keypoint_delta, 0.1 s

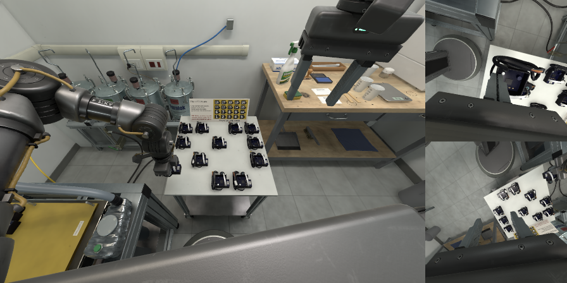R 190 157 239, 0 100 0, -96 0 26, 62. L -188 555 280, -8 100 1, 0 -1 100, 2. Base. Head -9 51. Camera 1464, 0 78 63, 100 0 0

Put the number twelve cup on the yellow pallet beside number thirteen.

R500500500 L511429502500500494497499503 B500500500 E499500
